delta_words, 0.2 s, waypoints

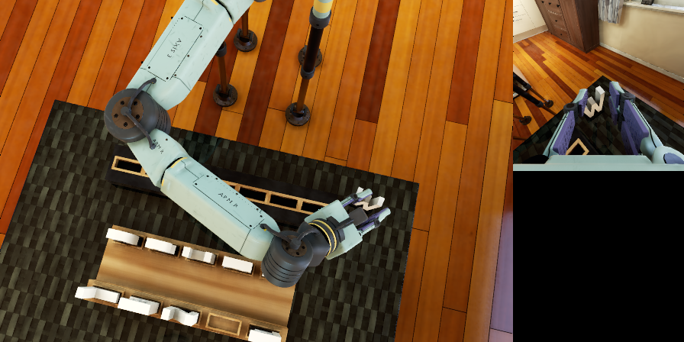R 225 896 146, 70 56 44, 50 5 -87, 35. Base. Camera 1745, 1 97 24, 100 -1 0

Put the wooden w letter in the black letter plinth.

R right 3 up 3 away 4 tipnear 1 cw 10 tipleft 2 B500500500
